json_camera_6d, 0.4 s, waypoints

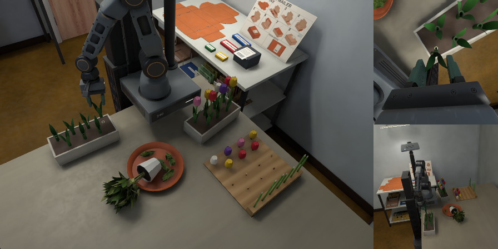R -399 -100 1183, 2 81 58, -97 16 -18, 45. Base. Camera 1058, 5 -64 -77
{"arm": {"position": [-0.399, -0.100, 1.183], "rotation": [0.239, 0.564, -0.791, -0.971, 0.155, -0.183], "gripper": 0.045}, "base": [0.000, 0.000, 0.000]}

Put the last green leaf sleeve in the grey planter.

{"arm": {"position": [-0.399, -0.092, 1.194], "rotation": [0.249, 0.561, -0.789, -0.968, 0.161, -0.191], "gripper": 0.043}, "base": [0.000, 0.000, 0.001]}
